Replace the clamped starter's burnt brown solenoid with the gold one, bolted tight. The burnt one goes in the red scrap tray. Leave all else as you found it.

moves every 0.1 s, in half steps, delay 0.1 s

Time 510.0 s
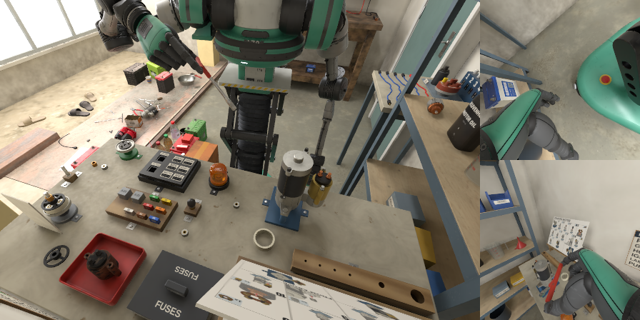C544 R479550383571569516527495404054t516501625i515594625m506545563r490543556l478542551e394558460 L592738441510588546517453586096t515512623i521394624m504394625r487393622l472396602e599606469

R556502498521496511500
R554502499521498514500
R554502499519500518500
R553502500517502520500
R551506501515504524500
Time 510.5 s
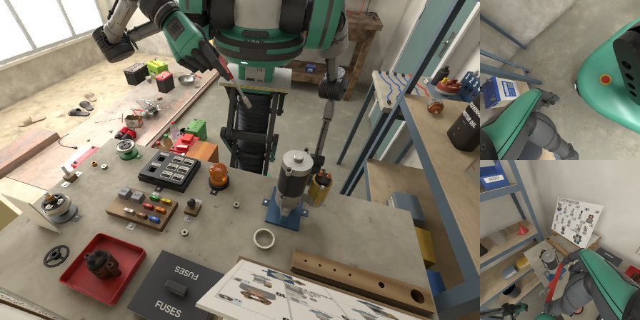C544 R494551383559575530527517405054t516501625i515594625m506545563r490543556l478542551e403557439 L592738441510588546517453586096t515512623i521394624m504394625r487393622l472396602e599606469

R548506501512506526500
R546506501511508527500t501531498
R543508500509510531500
R540510500504514532500e541444449
R537510499501516532500
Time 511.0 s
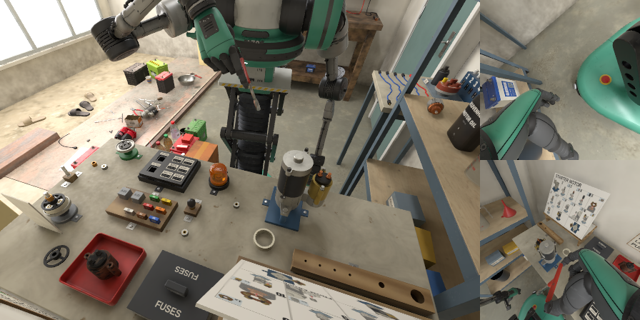C544 R505554383540585533512531406054t515501625i515594625m506545563r490543556l478542551e414547423 L592738441510588546517453586096t515512623i521394624m504394625r487393622l472396602e599606469

R526506498498516527500
R517504500496512521500
R512504499496510518500
R512504499498510517500
R510502497496512518500
